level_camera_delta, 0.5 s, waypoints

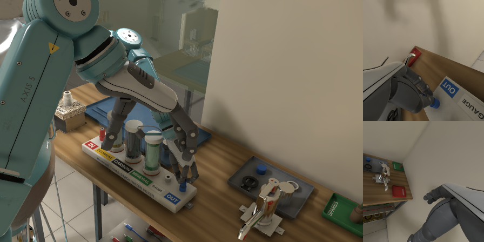R -20 305 404, 0 100 0, 100 0 2, 96, tips 15 -12 123, 21 106 124, 4 106 125. L 72 693 764, 9 100 0, -67 6 74, 0, tips 18 -37 123, 23 -46 123, 0 -57 125. Base. Camera 771, 5 53 84, 99 -10 0

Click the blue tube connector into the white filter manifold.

R500500500 L500506500t495479491i498507497m505517491 B500500500
